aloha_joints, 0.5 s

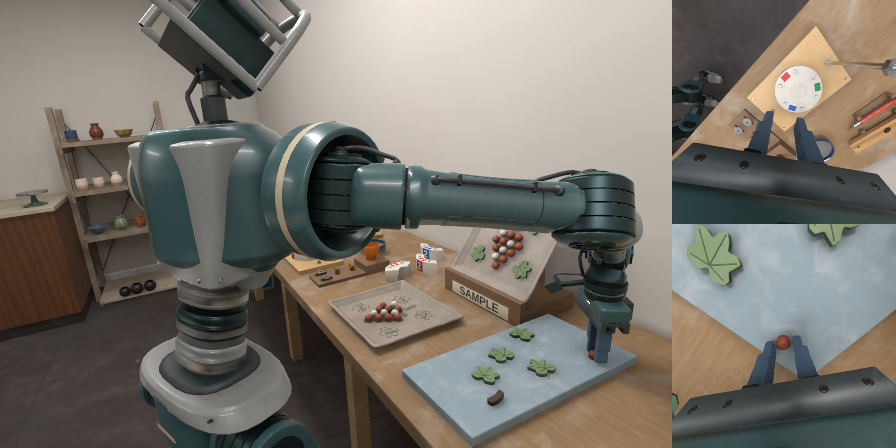R joints 79 58 -109 65 -82 61 66, 494 -472 37, 1 0 -100, 87 50 1, 25. L joints 88 43 -84 40 86 -92 97, 591 460 222, 1 -1 -100, 99 17 1, 30. Torso joints 431. Base. Camera -327 -569 528, 70 66 -27, 66 -75 -8
[1.541, 0.747, -1.467, 0.696, 1.499, -1.601, 1.689, 0.27, 1.381, 1.011, -1.910, 1.134, -1.440, 1.065, 1.152, 0.23, 0.431, 0.000, 0.000, 0.000]

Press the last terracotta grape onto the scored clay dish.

[1.541, 0.748, -1.467, 0.697, 1.499, -1.601, 1.689, 0.27, 1.378, 1.011, -1.909, 1.132, -1.440, 1.062, 1.151, 0.15, 0.431, 0.000, 0.000, 0.000]
